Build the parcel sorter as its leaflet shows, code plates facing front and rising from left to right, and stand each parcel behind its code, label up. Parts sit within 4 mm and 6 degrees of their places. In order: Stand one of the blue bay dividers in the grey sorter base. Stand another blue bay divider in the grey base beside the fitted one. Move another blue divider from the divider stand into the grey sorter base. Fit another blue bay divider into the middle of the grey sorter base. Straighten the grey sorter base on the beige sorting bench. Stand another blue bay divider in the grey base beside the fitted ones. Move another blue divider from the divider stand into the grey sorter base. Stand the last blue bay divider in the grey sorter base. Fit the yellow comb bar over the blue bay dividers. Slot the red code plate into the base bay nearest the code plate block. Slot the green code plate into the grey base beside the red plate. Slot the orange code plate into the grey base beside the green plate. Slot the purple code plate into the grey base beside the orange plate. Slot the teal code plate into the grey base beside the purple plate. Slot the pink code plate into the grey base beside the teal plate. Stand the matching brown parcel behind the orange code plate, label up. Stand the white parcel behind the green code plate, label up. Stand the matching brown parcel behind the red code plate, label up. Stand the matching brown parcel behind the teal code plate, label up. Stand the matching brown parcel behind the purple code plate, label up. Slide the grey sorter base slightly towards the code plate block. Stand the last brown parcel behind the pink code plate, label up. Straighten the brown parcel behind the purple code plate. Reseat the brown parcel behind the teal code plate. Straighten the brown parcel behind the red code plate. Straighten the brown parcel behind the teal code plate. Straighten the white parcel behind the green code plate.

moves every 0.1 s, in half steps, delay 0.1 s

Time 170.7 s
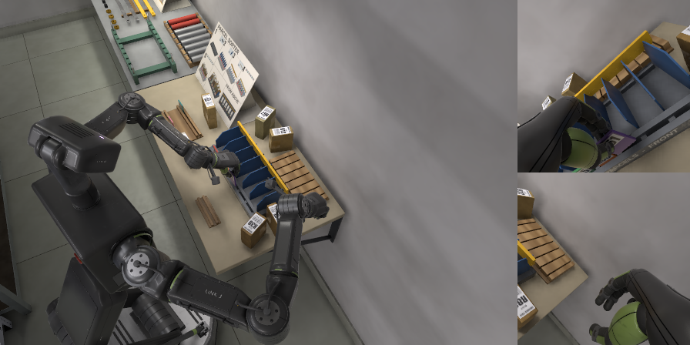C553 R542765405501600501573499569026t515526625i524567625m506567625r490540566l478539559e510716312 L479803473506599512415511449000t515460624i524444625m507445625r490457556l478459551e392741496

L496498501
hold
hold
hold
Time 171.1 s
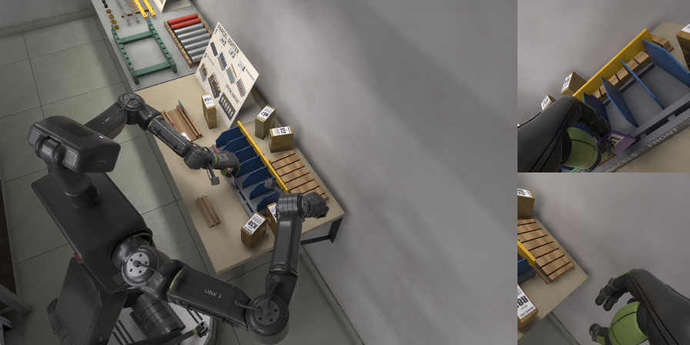C553 R542765405501600501573498569026t515526625i524567625m506567625r490540566l478539559e510716312 L479803473506599512415511449000t515460624i524444625m507445625r490457556l478459551e392741496

hold
L496496501
hold
L496498501
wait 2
L504504501
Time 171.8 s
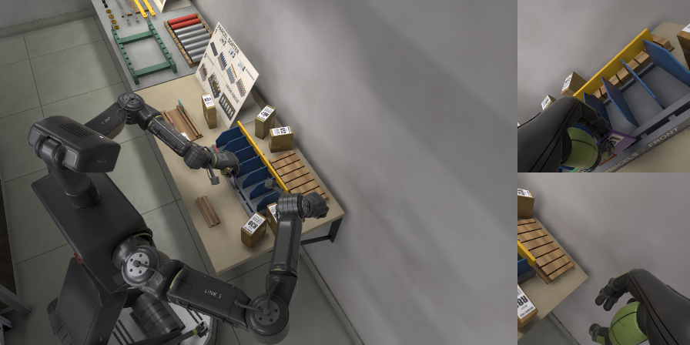C553 R542765405501600501573498569026t515526625i524567625m506567625r490540566l478539559e510716312 L478803473506599512415511449000t515460624i524444625m507445625r490457556l478459551e391741496

L511510503
L509512503
L502510501
L501510502
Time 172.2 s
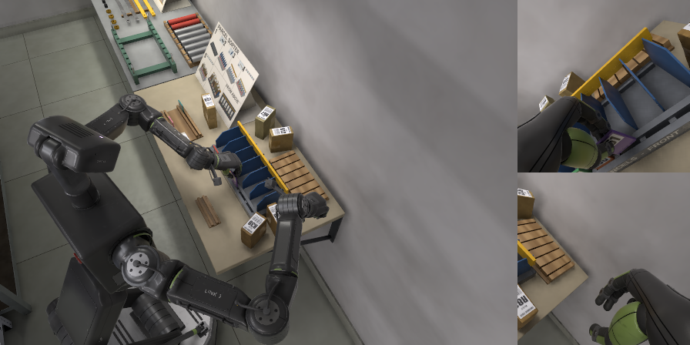C553 R543765405501600501573498569026t515526625i524567625m506567625r490540566l478539559e510716312 L481806474506599512415511449000t515460624i524444625m507445625r490457556l478459551e393743495

L501508504
L501508504e506498498
L499508502
L497506503
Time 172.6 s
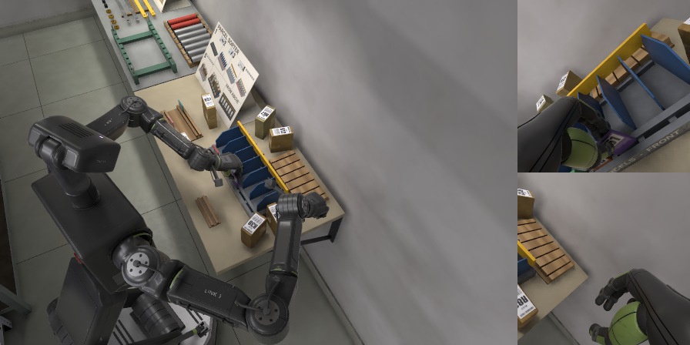C553 R542765405501600501573498569026t515526625i524567625m506567625r490540566l478539559e510716312 L481808475506599512415511449000t515460624i524445625m507444625r490457556l478459551e394743495

L495506504
L496508501504500501500
L498512494509500503500
L502518487517502507500
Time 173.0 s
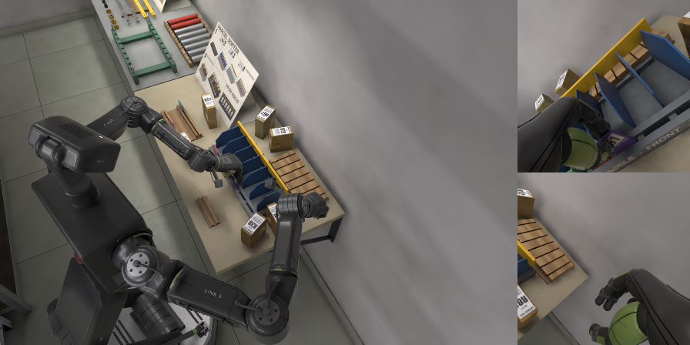C553 R542764405501600501573498569026t515526625i524567625m506567625r490540566l478539559e510716312 L481810475505599514415512449000t515460624i524445625m507444625r490457556l478459551e395745494

L502522487522502510500
L502514491516502506500
hold
hold
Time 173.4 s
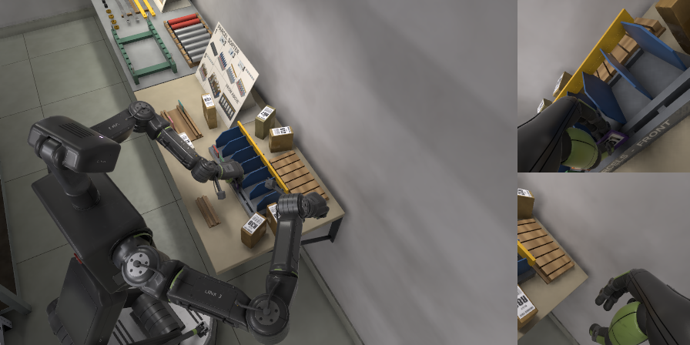C553 R543765405501600501573499569026t515526625i524567625m506567625r490540566l478539559e510716312 L482814473500597526413513452000t515460624i524445625m507444625r490457556l478459551e400746491

Lt502487496
Lt502490497i499505498m499505498
Lt500496499i500502499m500502499
L498496499t500501500i500499500m500499500
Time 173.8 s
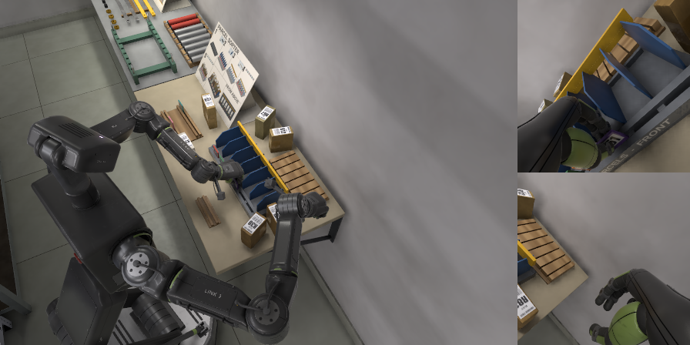C553 R542764405501600501573498569026t515526625i524567625m506567625r490540566l478539559e510716312 L481814473500597526413513452001t515461625i524444625m507444625r490457556l478459551e400746491

L498494499t500503500i500497500m500497500
Lt500505500i500495500m500495500
L496490501t500510499i500491500m500492500r500502504l500500503
L496484501t500507500i500495500m500495500r500501503l500501503
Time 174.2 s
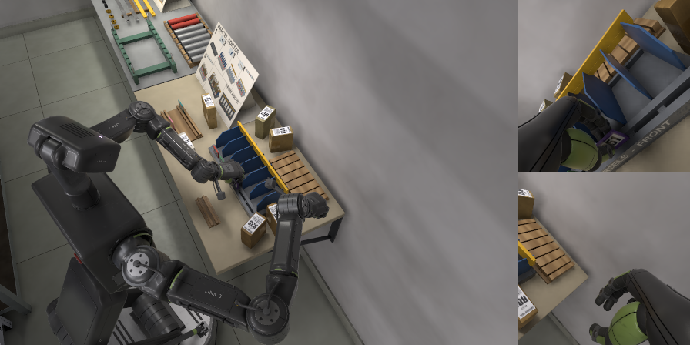C553 R542765405501600501573498569026t515526625i524567625m506567625r490540566l478539559e510716312 L481813473500597526413513452016t515468624i524437625m507437625r490458558l478459553e400746491

L496466499r500502506l501502506
L492450502t500501500e500468508
L482442522r500500504l500500503
L468444547500498500500r500500502l500500502
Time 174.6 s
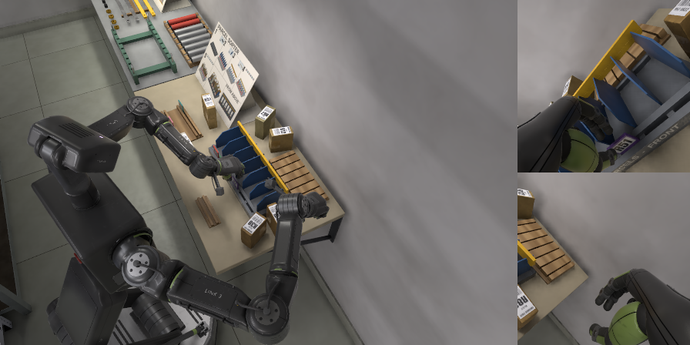C553 R543765405501600501573498569026t515526625i524567625m506567625r490540566l478539559e510716312 L479802476500597526413513452019t515470624i524436625m507436625r490459563l478460558e397740494

L452464575r500500502l500500502
L439488596e410476535
L433498604r500500502e408480528
L433498604502498499500r500501501e408488519
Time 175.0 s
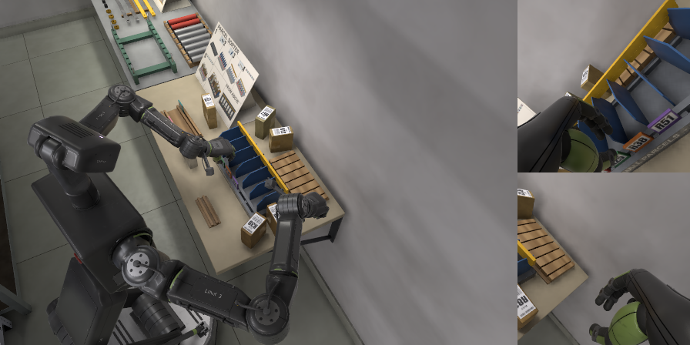C553 R542764406501600501573498569026t515526625i524567625m506567625r490540566l478539559e510716312 L468799494501597526414514451019t515470624i524436625m507436625r490459565l478461559e379735501

L434498601r500501501e414486513
L434498601502498499500e419484508
L434498601e421486503
L435496603501498498500e430490498
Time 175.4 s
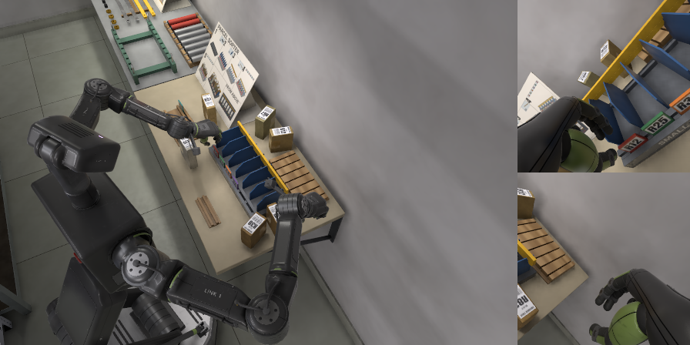C553 R542764405501600501573498569026t515526625i524567625m506567625r490540566l478539559e510716312 L454799517501596527414515450019t515470624i524436625m507436625r490460566l479461559e360731503

L435500603e438490496
L434498601e450490494
L434498601502498499500e458492494
L434498601e465488494
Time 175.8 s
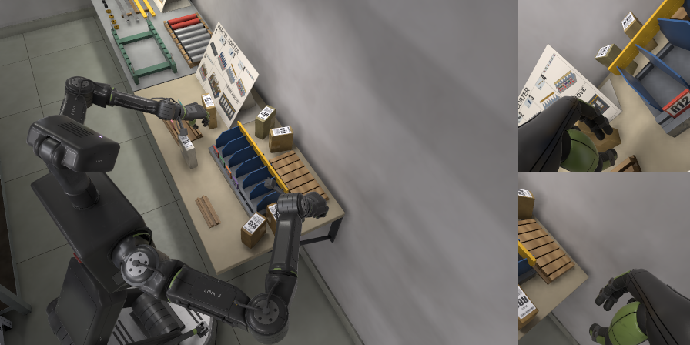C553 R542764406501600501573498569026t515526625i524567625m506567625r490540566l478539559e510716312 L438799543502596528415516449019t515470624i524436625m507436625r490460566l479461559e348729501

L434498601
L434496601502498499500
L437498596
L440498593502498499500
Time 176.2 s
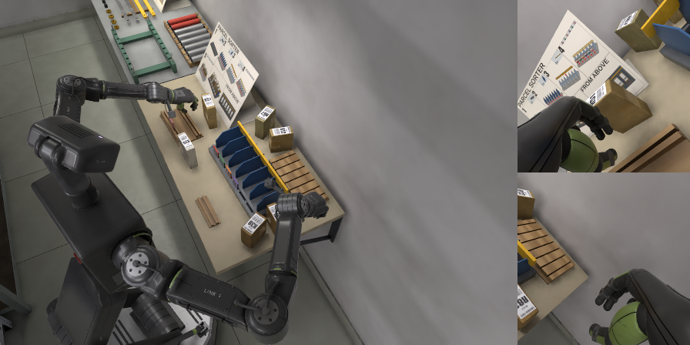C553 R542764406501600501573498569026t515526625i524567625m506567625r490540566l478539559e510716312 L425799562502596528416517449019t515470624i524436625m507436625r490460566l479461559e344727501

L445496589e513508502
L449498582502498499500
L462510555
L481522527
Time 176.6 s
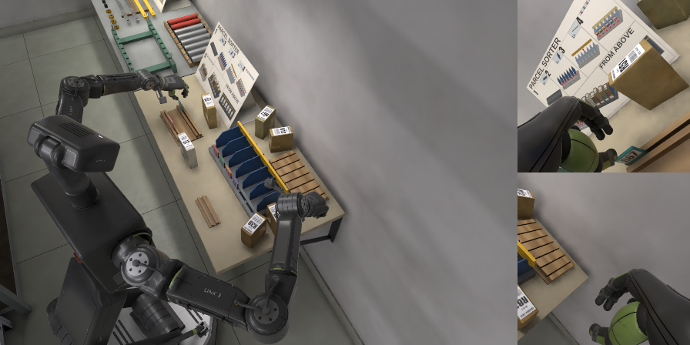C553 R542764406501600501573498569026t515526625i524567625m506567625r490540566l478539559e510716312 L414801580503596529417518448019t515470624i524436625m507436625r490460566l479461559e347731501

L492520509
hold
hold
hold
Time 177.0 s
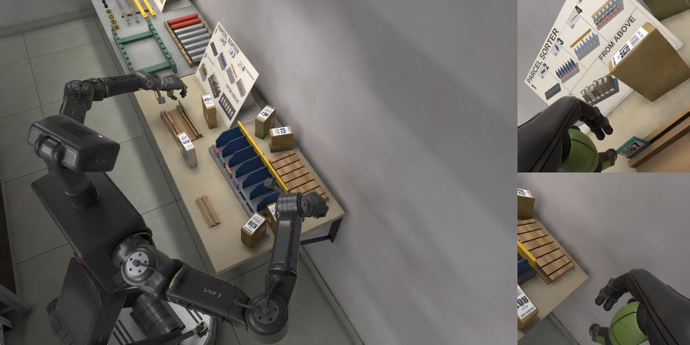C553 R542764406501600501573498569026t515526625i524567625m506567625r490540566l478539559e510716312 L414803581502596529417518448019t515470624i524436625m507436625r490460566l479461559e348733501

hold
hold
L503496495
hold
hold
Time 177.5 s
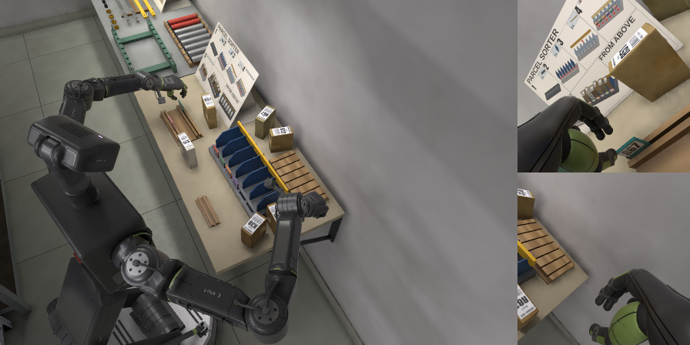C553 R542764406501600501573498569026t515526625i524567625m506567625r490540566l478539559e510716312 L414803581502596529417518448019t515470624i524436625m507436625r490460566l479461559e348733501

L498520494
L498542492500502500500
L498548492
L499540496
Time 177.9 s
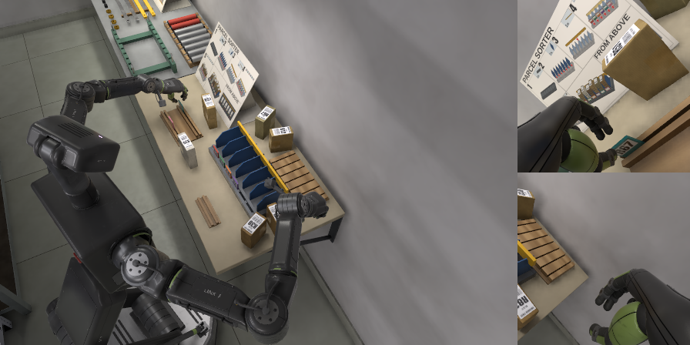C553 R542764406501600501573498569026t515526625i524567625m506567625r490540566l478539559e510716312 L414810580503596529416518449019t515470624i524436625m507436625r490460566l479461559e350737501

L499522496
hold
hold
hold
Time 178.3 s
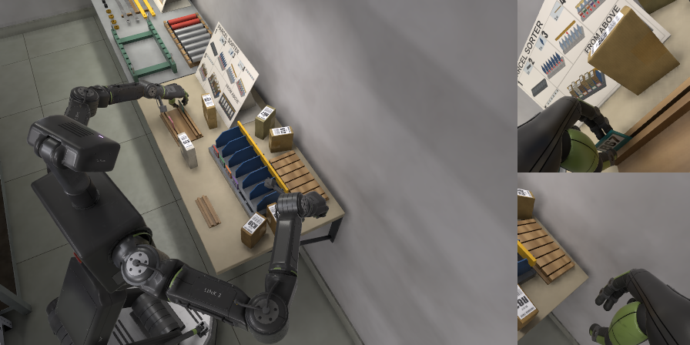C553 R542764406501600501573498569026t515526625i524567625m506567625r490540566l478539559e510716312 L414813580503596529416518449019t515470624i524436625m507436625r490460566l479461559e350740501

L499496498
Lt500495500i500505500m500505500
L499498498
L499500498t500495500i500505500m500506500
L499500498t500495500i500505500m500506500
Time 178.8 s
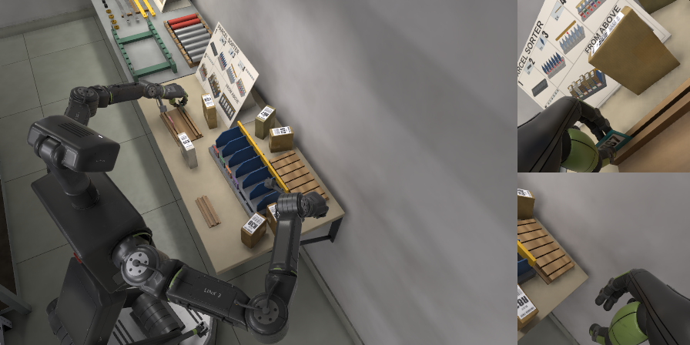C553 R542764406501600501573498569026t515526625i524567625m506567625r490540566l478539559e510716312 L414814580503596529416518449009t515466624i524441625m507441626r490460566l479461559e351740501

Lt500496500i500505500m500506500
Lt500496500i500505500m500506500
L499496498t499500500i500505500m500501500
L499494498t500495498i499502499m499503498
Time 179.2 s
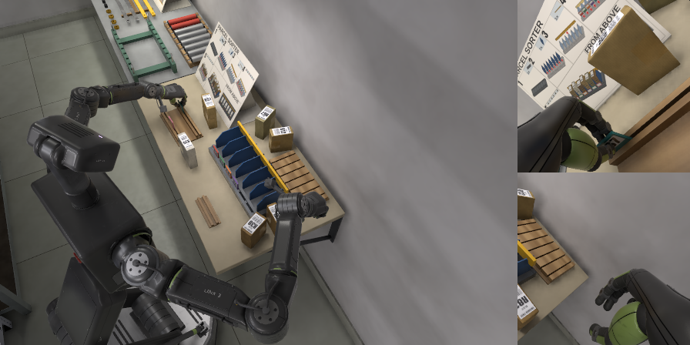C553 R542764406501600501573498569026t515526625i524567625m506567625r490540566l478539559e510716312 L414813580503596529416518449003t515464625i525446626m507446626r490460566l479461559e351740501

L499482496t501490496i498503498m499505497r500500498l500500498
L498462494t502485494i498504497m499507496r500500497l501500497
L506448477t502487496r500500497e480448502
L516446449499500498500t501488496i499505498r500500497l501499498e473434502
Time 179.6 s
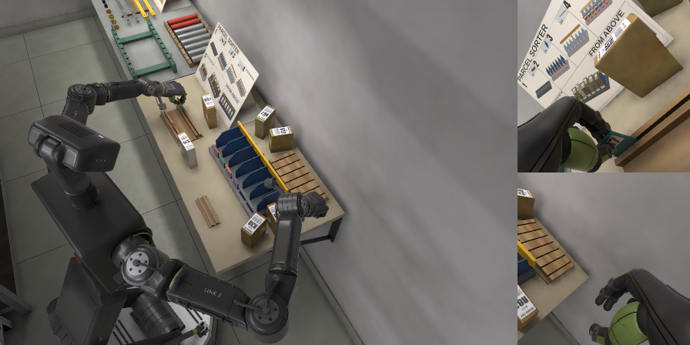C553 R542764406501600501573499569026t515526625i524567625m506567625r490540566l478539559e510716312 L415806577503596529416518449000t515462624i523446625m506447625r490460563l479460557e348734501

L522450427498502499500i499506498r500500497l500500498e465440496
L527452410496502499500r500500497l500500498e460460493
L531452403496500499500
L534454398496500499500r500499497l500499498
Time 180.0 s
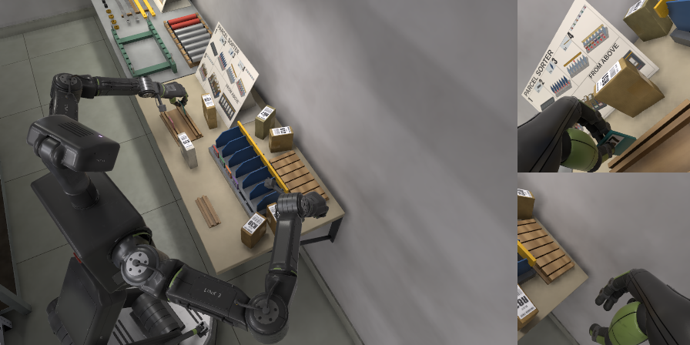C553 R542765406501600501573499569026t515526625i524567625m506567625r490540566l478539559e510716312 L420797560503596527416517449000t515462624i524446625m506447625r490460560l479460554e339724499

L537458393493500498500
L540468390
L544480389496500499500r499499498l500499498
L547490386494500500500e519498509
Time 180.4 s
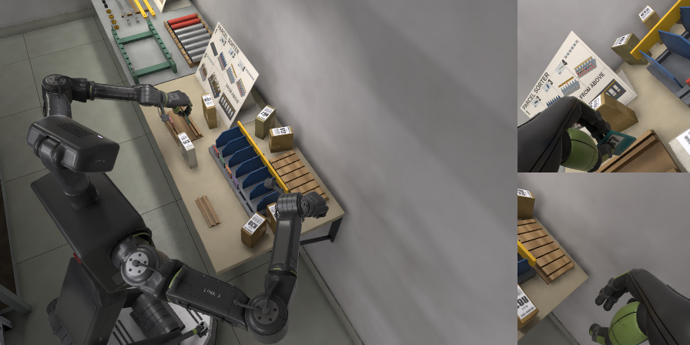C553 R542764406501600501573498569026t515526625i524567625m506567625r490540566l478539559e510716312 L430790533504597524416516448000t515462624i524446625m506447625r490459557l478459552e335725498

L550496387494502500500e535496512
L553496392496502499500r500498499e549500517
L558498393496502499500e564502518
L565498397496500499500e581502519
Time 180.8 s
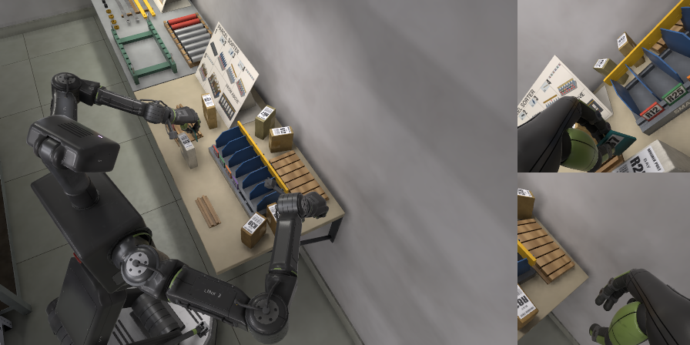C553 R542764406501600501573499569026t515526625i524567625m506567625r490540566l478539559e510716312 L443790509505598520415515449000t515462624i524446625m506447625r490457556l478458551e346724501

L570498400496500499500
L573502403494502500500
L574504407494502500500e607508501
L577510408496500499500e613512493
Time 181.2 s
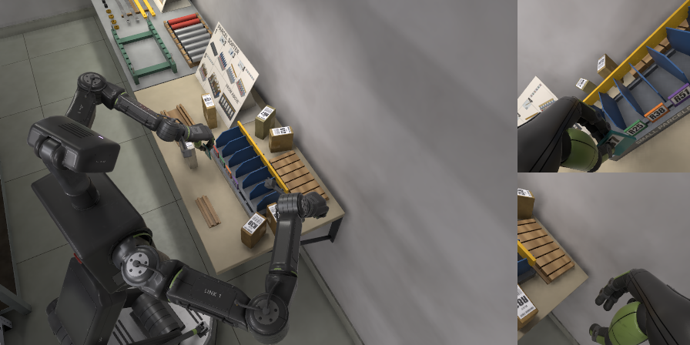C553 R542765406501600501573499569026t515526625i524567625m506567625r490540566l478539559e510716312 L460791488505599516415513449000t515462624i524446625m506447625r490457556l478458551e368726503

Re501494502 L577516410498500499500e616520482
L578524412495502497500e612528470
L577528414e604528465
L570530420496502499500e594530459
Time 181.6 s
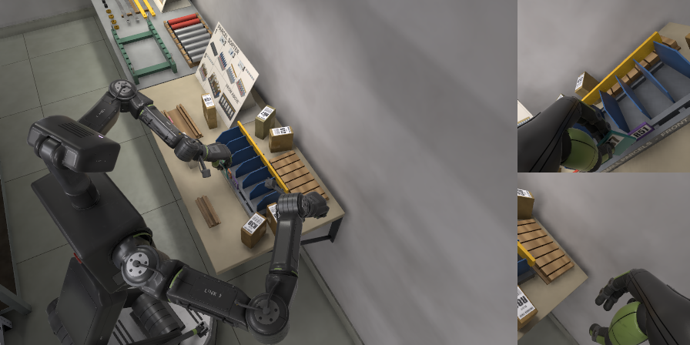C553 R542765405501600501573499569026t515526625i524567625m506567625r490540566l478539559e510716312 L478797468505599514415512449000t515462624i524446625m506447625r490457556l478458551e393732497

L561526432e579528457
L539528455498500499500
L518526478
L504516493t499488496
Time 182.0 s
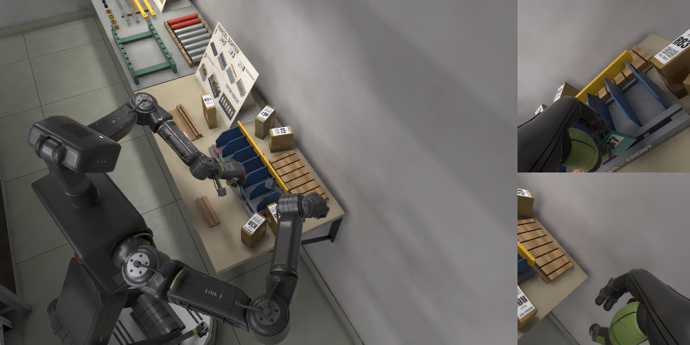C553 R543765405501600501573498569026t515526625i524567625m506567625r490540566l478539559e510715312 L486803460505599512415511449000t515462624i524446625m506447625r490457556l478458551e405737490

hold
hold
hold
hold
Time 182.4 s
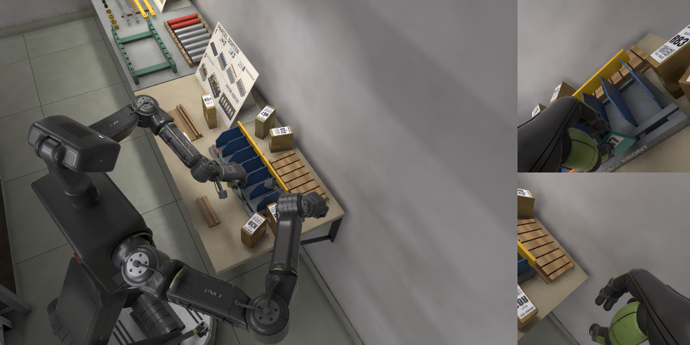C553 R542764405501600501573498569026t515526625i524567625m506567625r490540566l478539559e510715312 L486804460505599512415511449000t515462624i524446625m506447625r490457556l478458551e405738490

hold
L495498504
hold
hold
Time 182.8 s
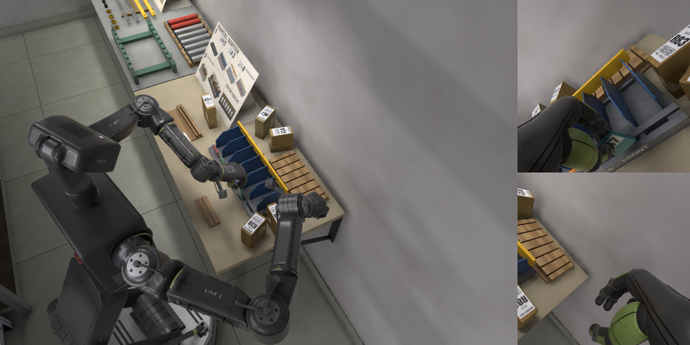C553 R542765405501600501573498569026t515526625i524567625m506567625r490540566l478539559e510715312 L485804460506599512415511449000t515462624i524446625m506447625r490457556l478458551e405738490

hold
L507502504
L514508506
L510510505
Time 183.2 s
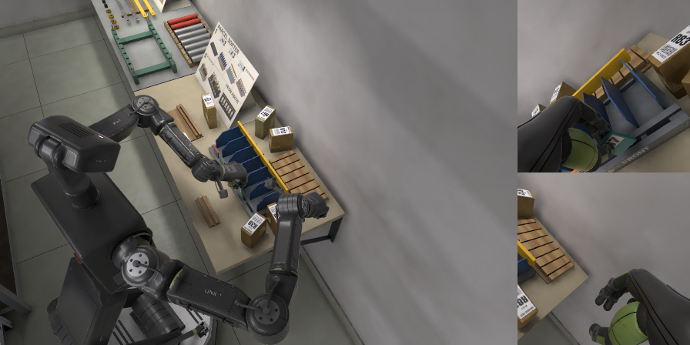C553 R542765405501600501573498569026t515526625i524567625m506567625r490540566l478539559e510715312 L488805461505599512415511449000t515462624i524446625m506447625r490457556l478458551e406739489

L503508503
L501508502
L501510502
L501510504
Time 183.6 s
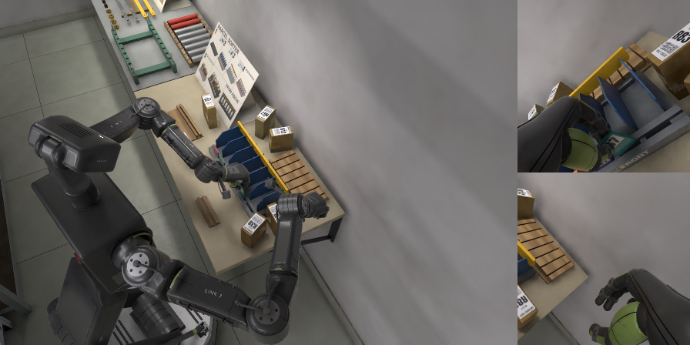C553 R542765405501600501573498569026t515526625i524567625m506567625r490540566l478539559e510715312 L489808462505599512415511449000t515462624i524446625m506447625r490457556l478458551e406740488

L501508504
L497506505
L495504504
L496506499504502501500
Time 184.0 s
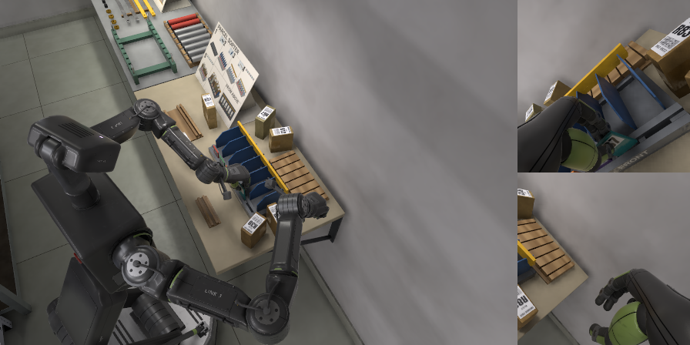C553 R542764405501600501573498569026t515526625i524567625m506567625r490540566l478539559e510715312 L489809462505599512415511449000t514462624i524446625m506446625r490457556l478458551e406741488

L498512494512502505500
L502520487520504511500e539502471
L504524484522506512500e544502466
L502514491515504508500
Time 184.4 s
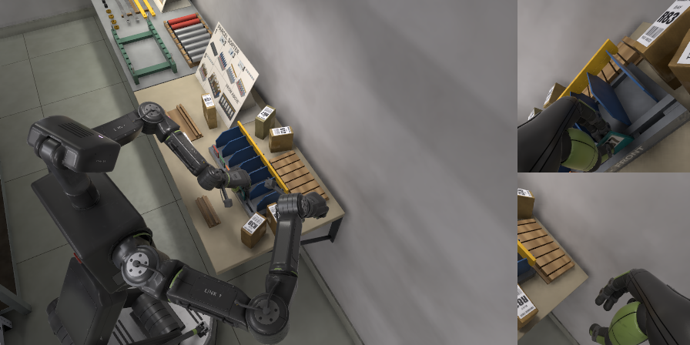C553 R543765405501600501573499569026t515526625i524567625m506567625r490540566l478539559e510716312 L489814460499597526412511454000t514462624i524446625m506446625r490457556l478458551e413742483

hold
hold
hold
Lt501491497i499504498m500505498
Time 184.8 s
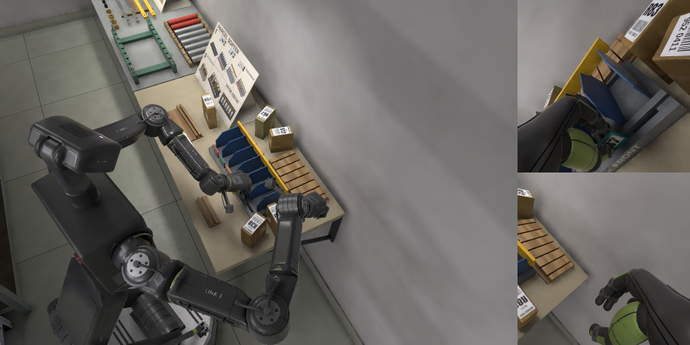C553 R542764406501600501573498569026t515526625i524567625m506567625r490540566l478539559e510715312 L489814460498596526412511454000t514462624i524446625m506446625r490457556l478458551e413742483

L498496499t500497499i500501499m500502499
Lt500501500i500499500m500499500
L498494499t500503500i500497500m500497500
L498490501t500505500i500495500m500495500
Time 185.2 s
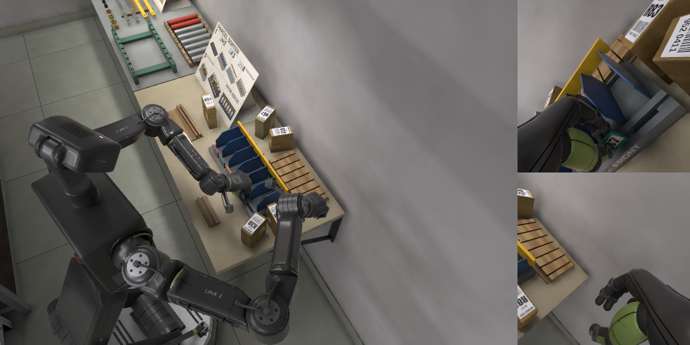C553 R542765405501600501573498569026t515526625i524567625m506567625r490540566l478539559e510715312 L489814460498596526412511454004t515464624i524444625m506445626r490457556l478458551e413742483

L498484501t500508500i500492500m500491500r500502504l501502502
L496468499t500505500r500501503l501503503
L494448500r500502507l500502505
L492426509r500500504e496452514
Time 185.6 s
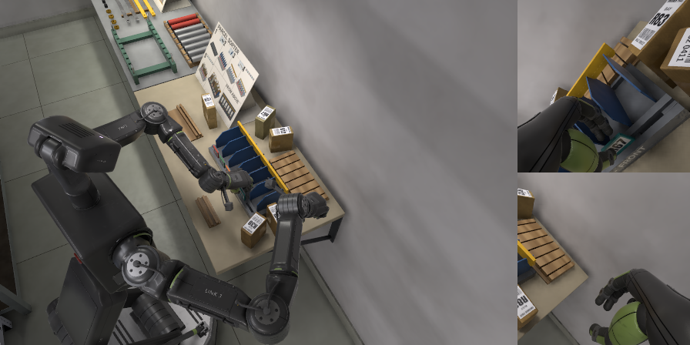C553 R542765405501600501573498569026t515526625i524567625m506567625r490540566l478539559e510715312 L489805460498597526412511454018t515470624i524437625m507436626r490459561l478461555e413738484

L485414521502498499500r500500504l500500503
L466438554r500500502
L447474587499498498500r500500502l501500502
L437494604r500500502e407486553
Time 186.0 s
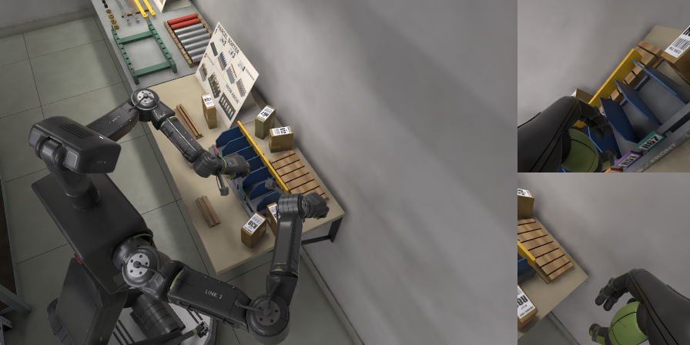C553 R542765405501600501573498569026t515526625i524567625m506567625r490540566l478539559e510716312 L481794474499596527413513453019t515470624i524437625m507436626r490459564l479461558e402730493

L437498604l500500502e407482545
L439498602502498499500r500501501l500500501e408486536
L440498599r500501501e412494526
L440498599501498498500e410496521
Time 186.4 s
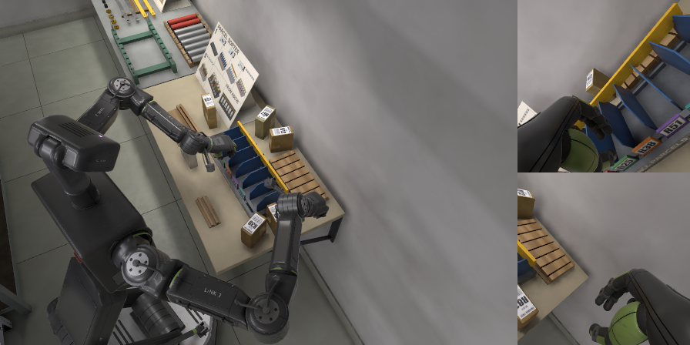C553 R542764405501600501573498569026t515526625i524567625m506567625r490540566l478539559e510715312 L468794497500596527413514452019t515470624i524437625m507436626r490460566l478461559e382727501

Re501502504 L436498601e411492516
L429500599e413492509
L423496592501498498500e413492503
L417496585501496498500
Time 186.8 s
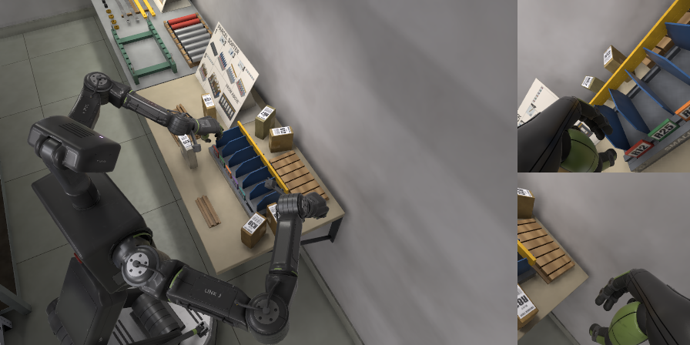C553 R542764405501600501573499569026t515526625i524567625m506567625r490540566l478539559e510715312 L454794516501596528414515451019t515470624i524437625m507436626r490460566l478461559e361725503

L411498579
L409498573
L407498572501498498500
L406498570
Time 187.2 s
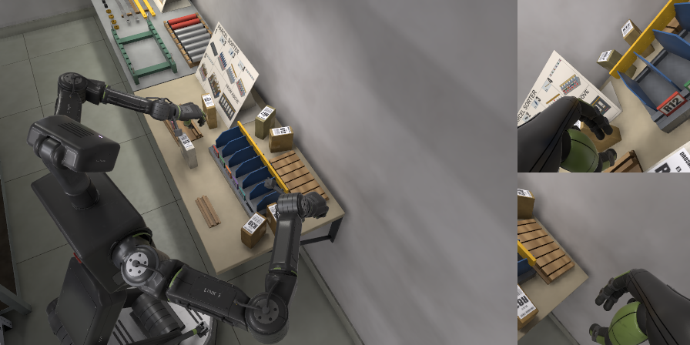C553 R542764406501600501573498569026t515526625i524567625m506567625r490540566l478539559e510715312 L432794535502596529415517450019t515470624i524437625m507436626r490460566l478461559e341725500

L404500571500498500500
L407498572500498500500e441494478
L410502569501498498500e450496480
L425514556e466502485
